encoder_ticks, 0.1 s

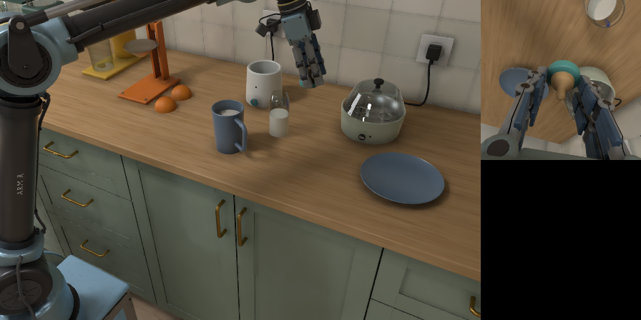R joints -61 18 82 -15 76 48, 684 627 211, 33 9 -94, -26 97 0, 44. Camera 995 -276 673, -40 69 -61, 88 48 -2
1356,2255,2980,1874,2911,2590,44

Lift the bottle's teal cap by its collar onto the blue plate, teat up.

1404,2285,2973,1882,2896,2545,39
